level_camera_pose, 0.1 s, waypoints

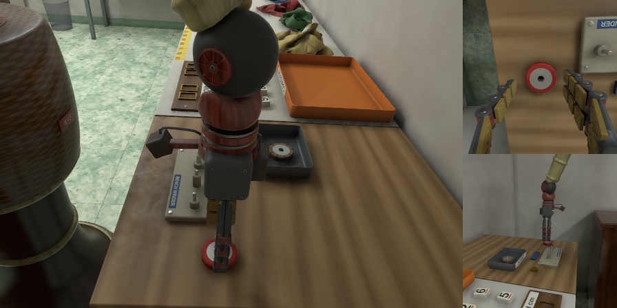R 9 391 308, -1 100 0, -2 0 100, 74. Camera 1204, 4 61 79, 100 -6 0
R502598327499600500498500600074

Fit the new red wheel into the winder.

R502600327499600500498500600066
